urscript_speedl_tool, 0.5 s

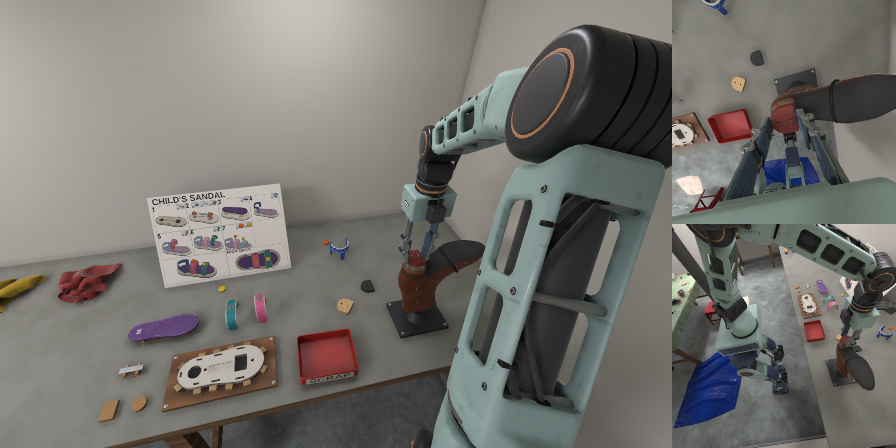R 195 506 536, -1 100 -1, 98 1 22, 42. Base. Camera 782, 0 61 79, 100 0 0

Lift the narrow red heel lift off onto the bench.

speedl(in_tool([0.001, 0.001, -0.035, 0.00, 0.00, 0.00]), a=5)
rq_move(194)
set_base([0.000, 0.000, 0.000])
